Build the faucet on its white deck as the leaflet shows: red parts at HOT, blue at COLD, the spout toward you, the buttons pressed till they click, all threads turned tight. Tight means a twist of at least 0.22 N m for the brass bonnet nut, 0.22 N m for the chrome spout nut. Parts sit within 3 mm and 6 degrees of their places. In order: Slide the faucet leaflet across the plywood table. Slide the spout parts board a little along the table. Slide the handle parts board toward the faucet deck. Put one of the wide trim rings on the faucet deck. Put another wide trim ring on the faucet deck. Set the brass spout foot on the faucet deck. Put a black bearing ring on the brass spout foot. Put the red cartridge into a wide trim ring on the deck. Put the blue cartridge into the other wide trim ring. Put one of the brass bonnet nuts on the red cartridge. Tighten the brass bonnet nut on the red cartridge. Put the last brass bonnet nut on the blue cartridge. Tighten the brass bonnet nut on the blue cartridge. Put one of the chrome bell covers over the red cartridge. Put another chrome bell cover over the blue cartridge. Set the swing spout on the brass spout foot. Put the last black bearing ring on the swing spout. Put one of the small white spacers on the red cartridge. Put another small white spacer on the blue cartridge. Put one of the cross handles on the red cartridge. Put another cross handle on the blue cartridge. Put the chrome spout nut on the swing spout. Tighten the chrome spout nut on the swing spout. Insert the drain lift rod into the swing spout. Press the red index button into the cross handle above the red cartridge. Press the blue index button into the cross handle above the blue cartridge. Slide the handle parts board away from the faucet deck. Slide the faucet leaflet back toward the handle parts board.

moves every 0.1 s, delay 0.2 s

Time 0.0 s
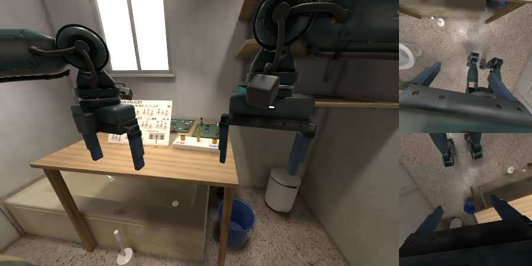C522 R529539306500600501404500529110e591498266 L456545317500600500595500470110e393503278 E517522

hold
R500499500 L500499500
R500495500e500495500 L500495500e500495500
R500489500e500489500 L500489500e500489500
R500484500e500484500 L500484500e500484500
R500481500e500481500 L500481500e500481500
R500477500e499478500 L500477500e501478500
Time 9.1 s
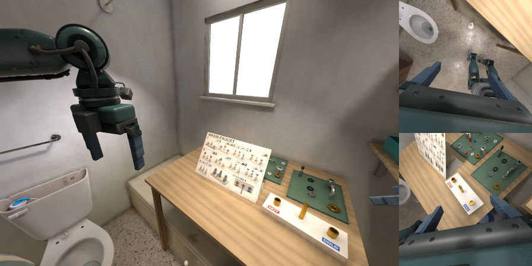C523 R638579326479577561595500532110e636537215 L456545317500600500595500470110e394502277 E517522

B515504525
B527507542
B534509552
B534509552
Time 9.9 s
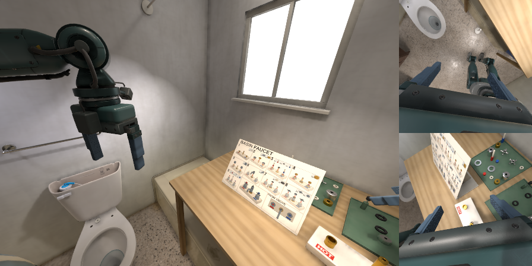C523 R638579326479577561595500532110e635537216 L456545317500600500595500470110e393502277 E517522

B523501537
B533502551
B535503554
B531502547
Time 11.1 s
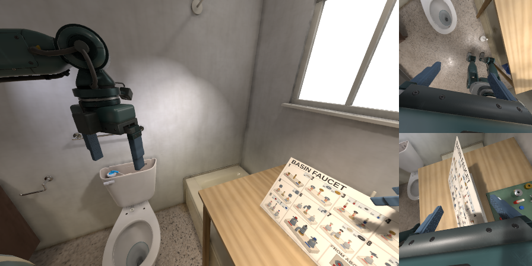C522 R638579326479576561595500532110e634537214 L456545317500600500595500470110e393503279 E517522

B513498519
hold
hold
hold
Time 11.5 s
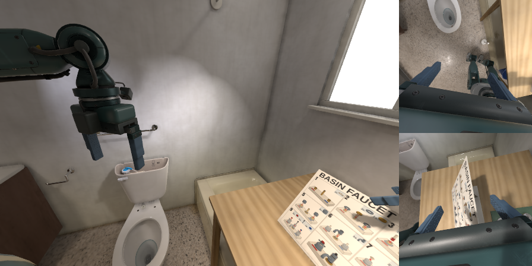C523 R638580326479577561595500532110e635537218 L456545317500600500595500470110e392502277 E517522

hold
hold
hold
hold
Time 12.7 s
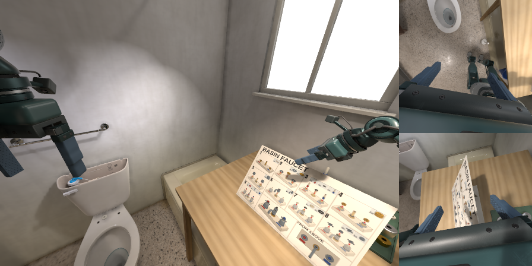C527 R595578368459577549577500564110e631536267 L428544295500600500600500506110e383501236 E496526

E352529
E368526
E392522
E423516
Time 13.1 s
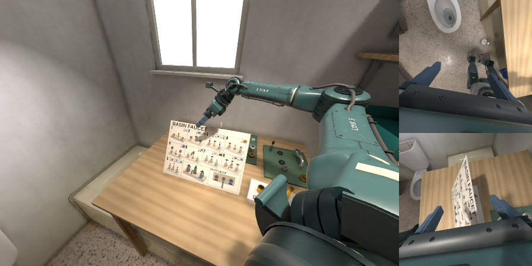C534 R492575396437577514522500597110e581533338 L404541237500600500575500566110e404498162 E459534

hold
hold
hold
hold
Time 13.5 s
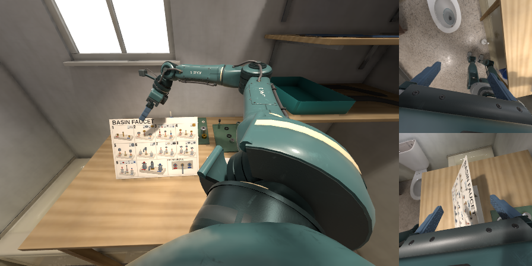C538 R439574385436577493490500599110e543532358 L407540205500600500550500586110e431497135 E440538

hold
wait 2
R506497503496500500500
R513494506491501499460
R519494509487501498460
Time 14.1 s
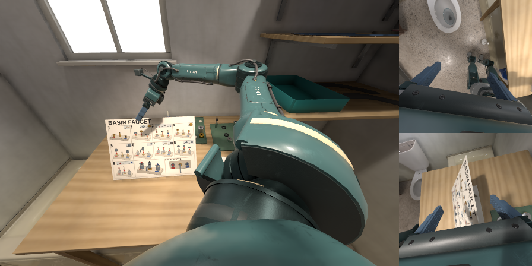C538 R437574384436577493489500599110e541532359 L408540204500600500549500587110e432497134 E439538

R522496510485501498460
R522497511485501498460
R522496511485501498460
R523497510484501498460
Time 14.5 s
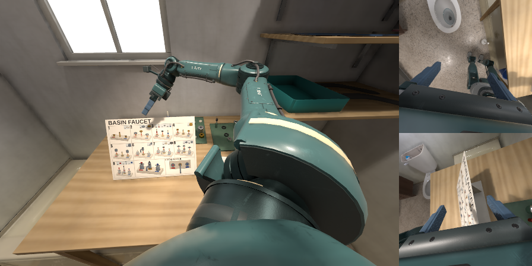C538 R445572387438575480490518598091e542533359 L408540204500600500549500587110e432497134 E439538

R522500509484501498467
R520508509486501498500
R517517508489500499500
R510525504494500499500
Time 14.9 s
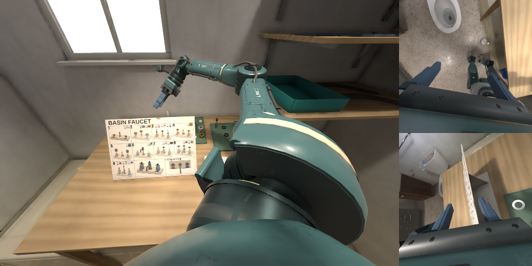C538 R454571392439570463492541591055e541534359 L408540204500600500549500587110e432497134 E439538

R502527500
R494523496
R489518492
R487515490
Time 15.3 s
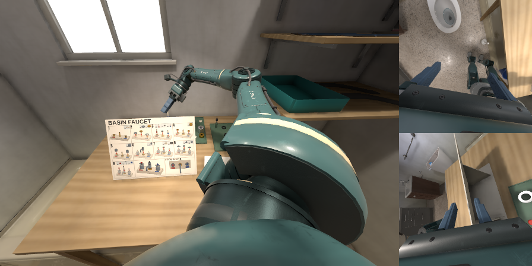C538 R459580394440567456493550586040e539537360 L408540204500600500549500587110e432497134 E439538

R487514491
R489511492
R492509494
R496505497
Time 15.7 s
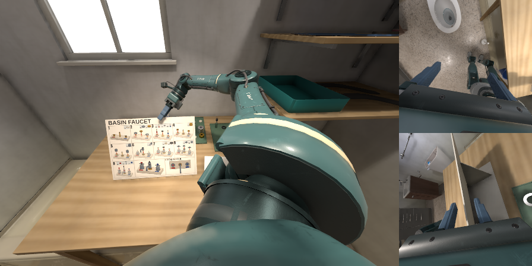C538 R454587390440567456493550586040e538539360 L408540204500600500549500587110e432497134 E439538

hold
R500500500
R500500500500500500460e498495500
Re499497500
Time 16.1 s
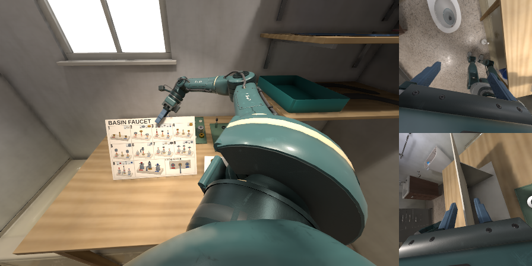C538 R452590388440567456493550586040e537539360 L408540204500600500549500587110e432497134 E439538

hold
hold
hold
hold
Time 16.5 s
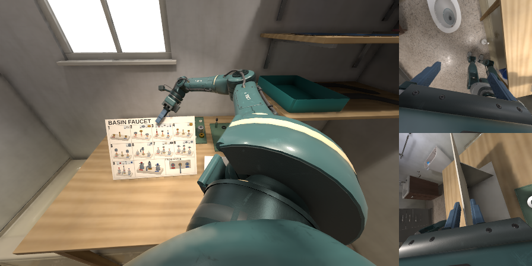C538 R451590388440567456493550586019e537538360 L408540204500600500549500587110e432497134 E439538

hold
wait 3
R499500500500502500500
R497499500500503500500
R495498500499504500500
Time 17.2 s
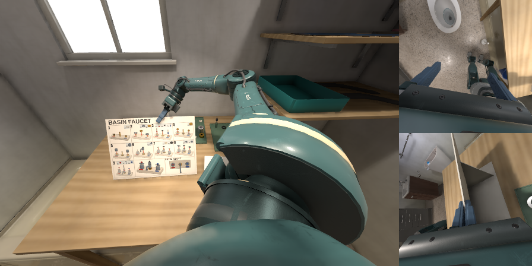C538 R451589388440567456493550586003e537538360 L408540204500600500549500587110e432497134 E439538

R493498499499505500500
R493498498499506500500
R492499498500506500500
R492500499500507500500
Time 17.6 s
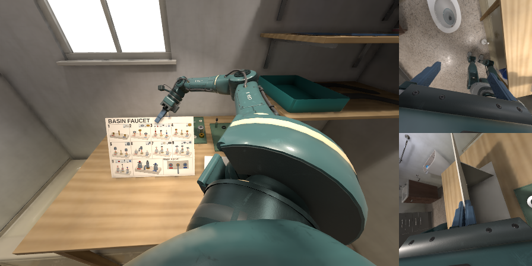C538 R450589388438567460498550587003e538538360 L408539204500600500549500587110e432497134 E439538

R491500499500507500500
R490499498500508500500
R490499497499508500500
R490499498499508500500
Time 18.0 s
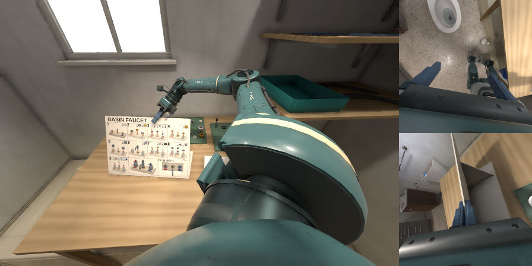C538 R446589388434567467507549587003e540538360 L408539204500600500549500587110e432497134 E439538

R490500498500508500500
R490500498500508500500
R490499497500508500500
R489499497500508500500
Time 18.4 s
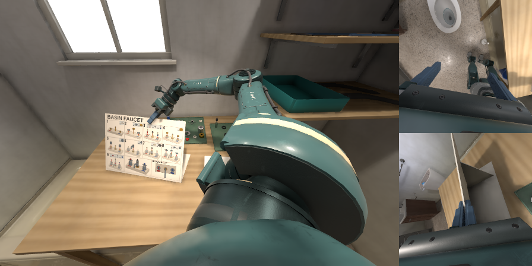C538 R441589387430567475517549585003e541538359 L408539204500600500549500587110e432497134 E439538

R489500498500508500500
R489500498500508500500
R489499497500508500500
R489499497500508500500
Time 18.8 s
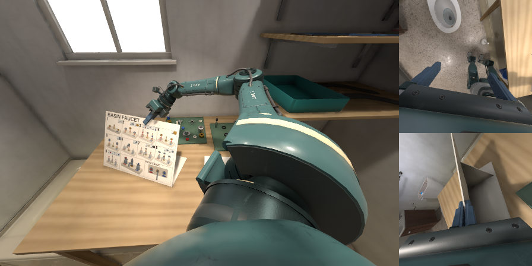C538 R437589386428567484528549582003e541537359 L408540204500600500549500587110e432497134 E439538

R489499497500508500500e496500501
R489500497500508500500e496501501
R489500497500508500500e495500501
R489500497500508500500
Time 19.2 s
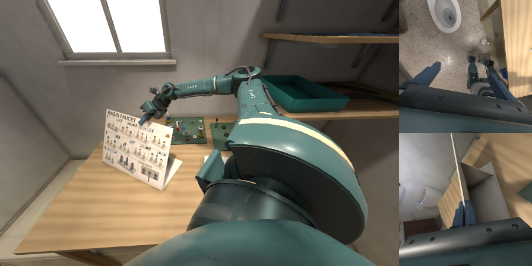C538 R432589384426567493538549578003e540536360 L408540204500600500549500587110e432497134 E439538

R488500497500508500500
R488499497500508500500
R488499497500508500500e490497501
R488499497500508500500e489497501
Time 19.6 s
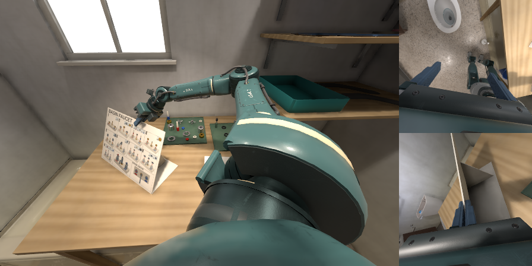C538 R427589383426567502547549573003e537535360 L408540204500600500549500587110e432497134 E439538

R488500497499508500500e488497501
R488500497500508500500e488494500
R488500497500508500500e487495500
R487499497500509500500e486496500
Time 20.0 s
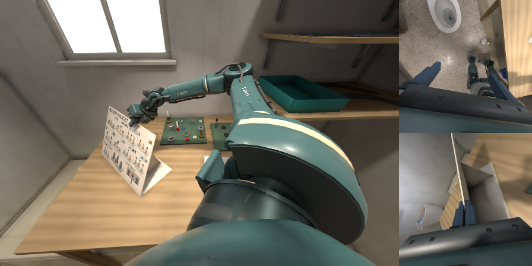C538 R421590382427567511555549567003e532533360 L408540204500600500549500587110e432497134 E439538

R487499497500509500500e485498500
R487499497500508500500e486500500
R487499497499508500500e485501500
R487500497499509501500
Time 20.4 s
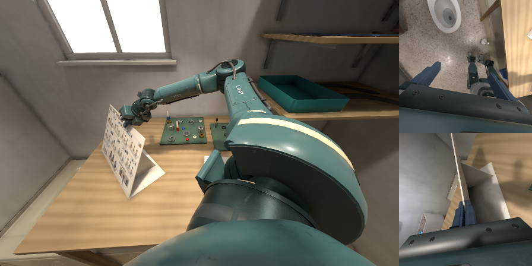C538 R416589381429567521563549560003e526531360 L408540204500600500549500587110e432497134 E439538

R487500497500509501500
R486499497500508500500
R486499497500508500500
R487499497500508500500
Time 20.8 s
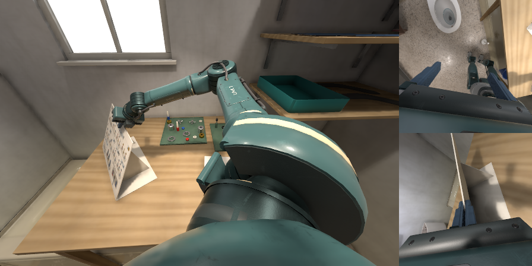C538 R410589379431566530570550551003e520532360 L408540204500600500549500587110e432497134 E439538

R487499497500508500500
R486499497500508501500
R486499496500507501500
R486498496500507501500
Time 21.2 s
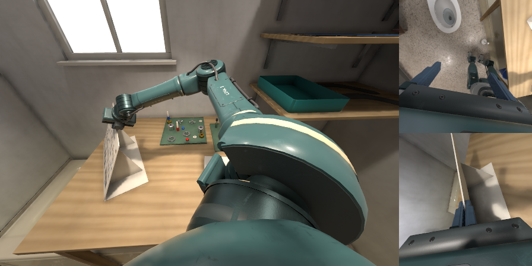C538 R404589378436567538576549542003e511531359 L408540204500600500549500587110e432497134 E439538

R486499497500508501500
R486499497500508501500e477497492
R485498497500507501500
R485498497500507500500
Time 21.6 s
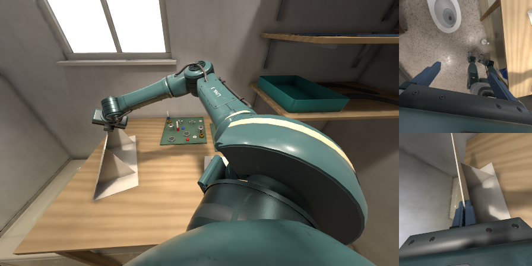C538 R398589377441566546581549532003e502532356 L408540204500600500549500587110e432497134 E439538

R485499497500508501500
R486499498501508501500
R486499497501507501500
R487499497500507501500
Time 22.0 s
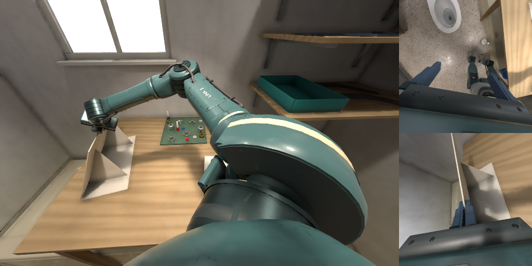C538 R391589375447567552584550522003e492531352 L408540204500600500549500587110e432497134 E439538

R487498498500506501500
R489498498501505501500
R491499498501505501500
R493499499501504501500
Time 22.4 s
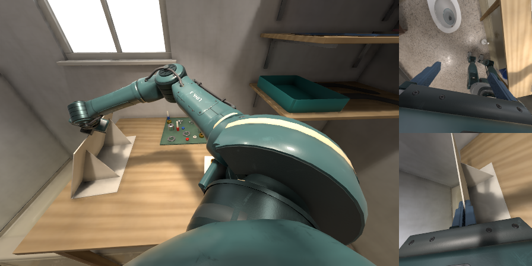C538 R385588375453566558586550513003e484532347 L408540204500600500549500587110e432497134 E439538

R494499499500503501500
R496499499
R499500499
R500500500501500500500
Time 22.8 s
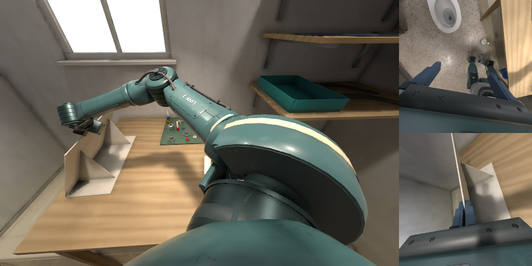C538 R382589374456566561586550508003e479534344 L408540204500600500549500587110e432497134 E439538

hold
hold
hold
R500500500500500500537
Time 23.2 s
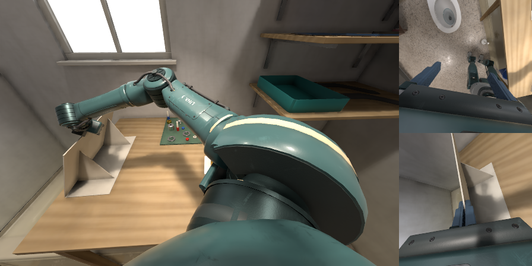C538 R381589374457566561586550507003e478534344 L408540204500600500549500587110e432497134 E439538

hold
hold
hold
hold
hold
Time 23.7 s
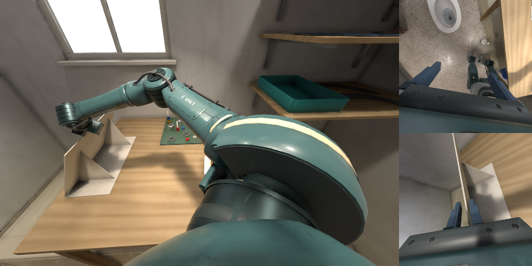C538 R381589374457566561586550507023e478534344 L408540204500600500549500587110e432497134 E439538

hold
hold
R502498497
R505493493
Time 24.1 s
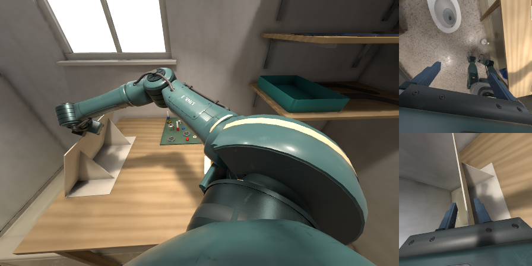C538 R381589374457566561586550507040e478534344 L408540204500600500549500587110e432497134 E439538

R508488490
R509486488
R509486488
R508487489
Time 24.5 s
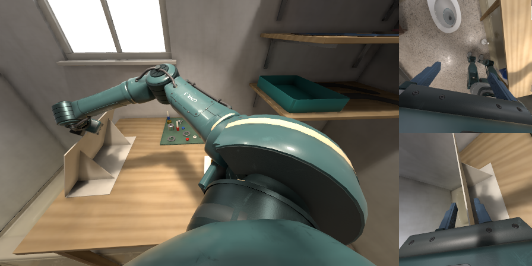C538 R384585371457566561586550507040e480532345 L408540204500600500549500587110e432497134 E439538

R506483492e505486500
R502474497
R504471497499498499500
R510477494497493497500
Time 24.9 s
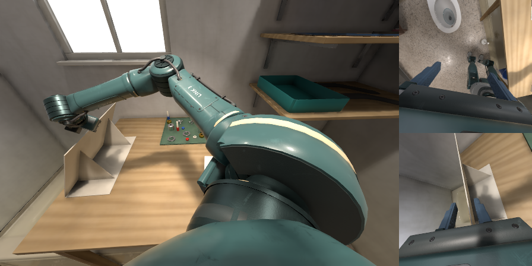C538 R387578366457566561586550507040e483527346 L408540204500600500549500587110e432497134 E439538

R516488492496488496500
R519500490495486495500
R521508488495485494500
R522511488495484494500
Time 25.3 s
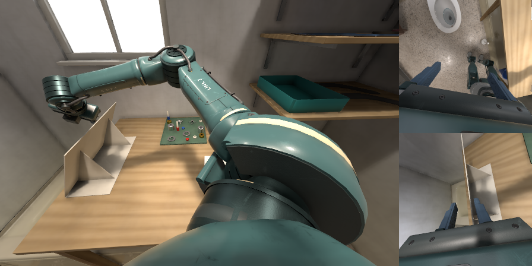C538 R392570364452571552587546516040e489522348 L408540204500600500549500587110e432497134 E439538

R523512488495484494500
R523513488495484493500
R523513488496484493500e520502507
R523514488496484493500
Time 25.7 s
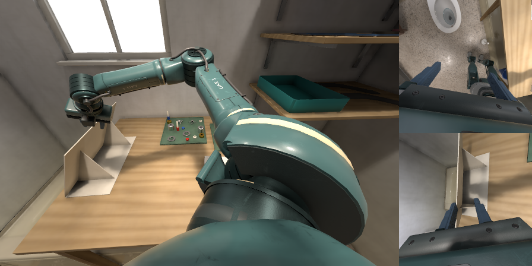C538 R402575358449578535585540534040e501523354 L408540204500600500549500587110e432497134 E439538

R523513488497484492500
R524514488497484492500
R524513488498484492500
R524513489498485492500
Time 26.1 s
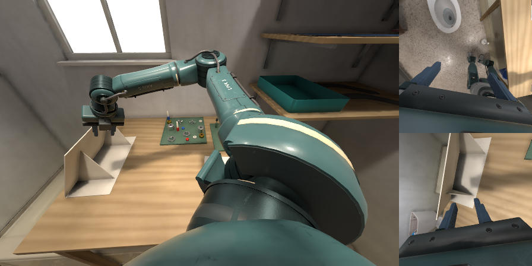C538 R412581353452585519579533552040e510525357 L408540204500600500549500587110e432497134 E439538

R524513489498485492500
R524513489499484492500
R524512489499484492500
R525512489499484492500
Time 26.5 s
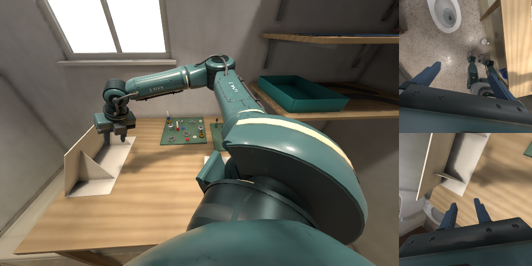C538 R422587348459591506568526569040e517528359 L408540204500600500549500587110e432497134 E439538

R525512489500484492500
R525512490501484492500e510502501
R525512490501484492500e507499500
R525512491501484493500
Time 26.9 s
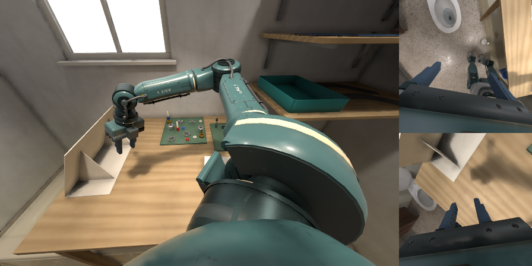C538 R433592343470595497552519584040e522531360 L408540204500600500549500587110e432497134 E439538

R525512491502484493500
R525513491503485492500
R524512491503485492500
R524512491503484493500
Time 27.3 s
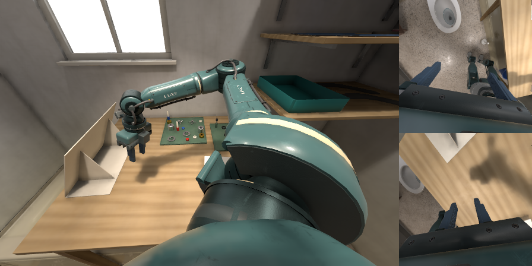C538 R444598339482598494531512594040e526531360 L408540204500600500549500587110e432497134 E439538

R525512491503484493500
R525511492503484493500
R523510493504485494500
R520509493504488495500
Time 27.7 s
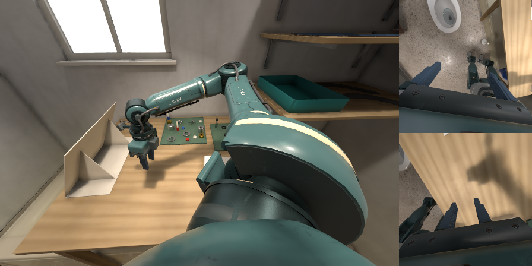C538 R455603335494600496509504599040e528533360 L408540204500600500549500587110e432497134 E439538

R513506495502492497500
R506503498
R501501500500499499500
hold
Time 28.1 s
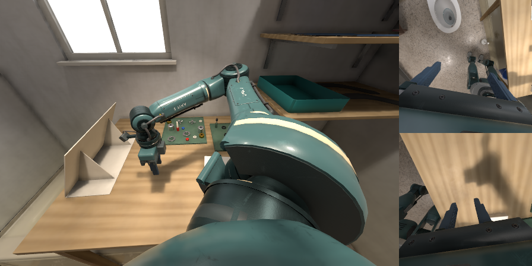C538 R462606333500600500493500600040e530534360 L408540204500600500549500587110e432497134 E439538

hold
R500502500 L500502500
R500507500e500504500 L500507500e500507500
R500514500e500512500 L500514500e500515500
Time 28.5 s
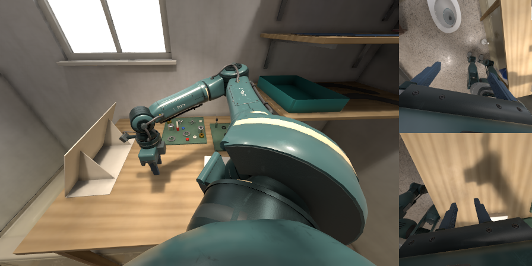C538 R462606333501600500493500600040e529534360 L408540204500600500549500587110e432497134 E439538

R500520500e500519500 L500521500e500521500
R500526500e499522500 L500526500e499523499
R500526500e499522500 L500525500e499522499
R500522500e500521500 L500521500e500520500
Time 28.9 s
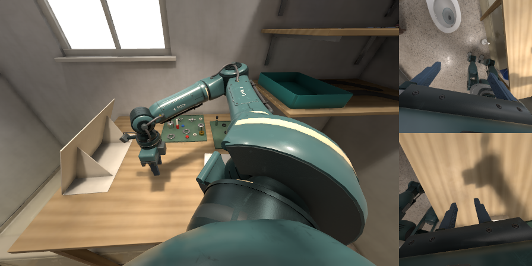C538 R462607333501600500493500600040e529532360 L408541204500600500549500587110e432496134 E439538

R500519500e501520500 L500519500e500520500
R500518500e501520500 L500519500e500520500
R500519500e500520500 L500520500e500520500
R500520500e500519500 L500519500e500520500
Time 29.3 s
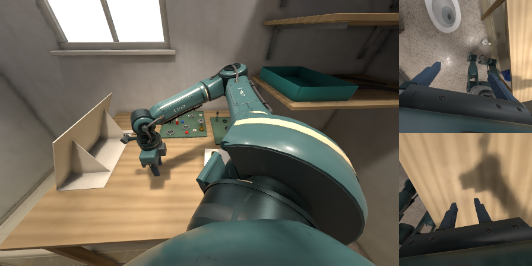C538 R462608333501600500493500600040e529533360 L408542204500600500549500587110e432497134 E439538

R500520500e500520500 L500519500e500520500
R500518500e501520500 L500519500e501519500
R500514500e502518500 L500515500e502518501
R500507500e502511500 Le501511501
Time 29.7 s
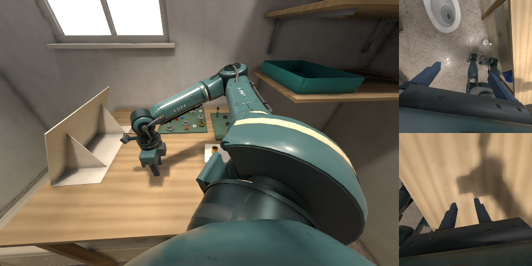C538 R462608333501600500493500600040e529533360 L408541204500600500549500587110e431497134 E439538

L500501500
hold
hold
hold
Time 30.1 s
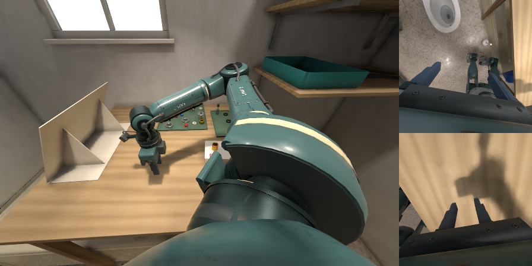C538 R462606333501600500493500600040e529533360 L408539204500600500549500587110e432497134 E439538

R508495512500499500500
R516490526500497500500
R523487535500496500500
R526486539500496500500
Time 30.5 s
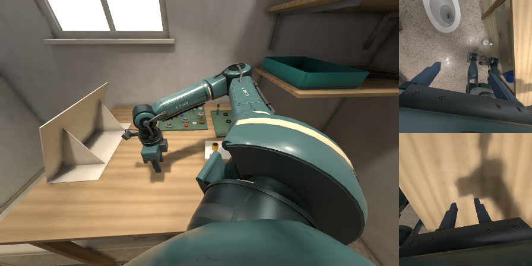C538 R465605336501600500492500600040e532534360 L408540204500600500549500587110e432497134 E440538

R527485541500496500500
R527484541500495500500
R526484541500495500500
R526485541500495499500
